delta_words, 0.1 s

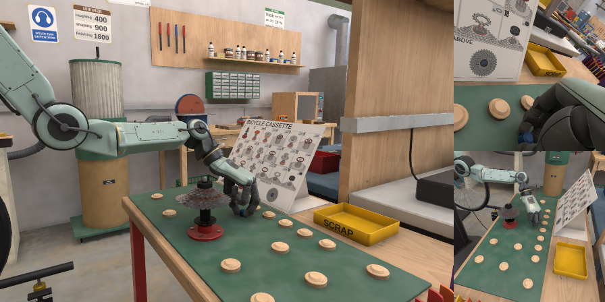R 44 321 810, 6 100 -2, 95 -6 -31, 11, tips 20 42 148, 31 74 150, 7 72 150, -13 52 67. Base. Camera 340, 0 18 98, 100 0 0

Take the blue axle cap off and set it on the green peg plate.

R left 1 up 16 away 1 cw 1 open 21t499487501i500510500m501511500r500498505 B500500500
